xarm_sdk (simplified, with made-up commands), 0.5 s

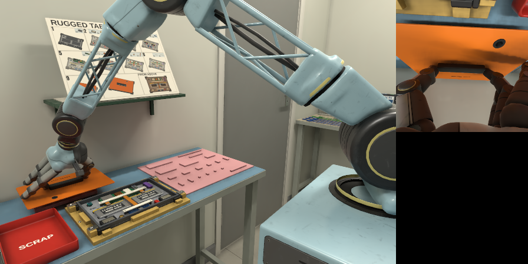R 908 255 70, 53 -5 -85, 9 100 0, 103, tips 0 -66 176, 30 126 156, 0 60 178, -30 106 171. Base. Camera -9 570 461, 66 -71 -25, -73 -68 0
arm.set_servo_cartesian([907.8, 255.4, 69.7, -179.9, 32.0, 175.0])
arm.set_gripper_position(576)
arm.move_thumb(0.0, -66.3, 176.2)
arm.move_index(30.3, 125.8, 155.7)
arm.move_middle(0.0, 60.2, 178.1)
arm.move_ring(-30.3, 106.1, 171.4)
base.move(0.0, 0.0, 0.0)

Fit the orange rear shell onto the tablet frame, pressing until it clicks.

arm.set_servo_cartesian([810.4, 204.8, 79.6, -180.1, 31.7, 175.0])
arm.set_gripper_position(493)
arm.move_thumb(0.0, -38.3, 175.3)
arm.move_index(30.3, 125.7, 155.8)
arm.move_middle(0.0, 18.3, 172.2)
arm.move_ring(-30.3, 111.9, 167.0)
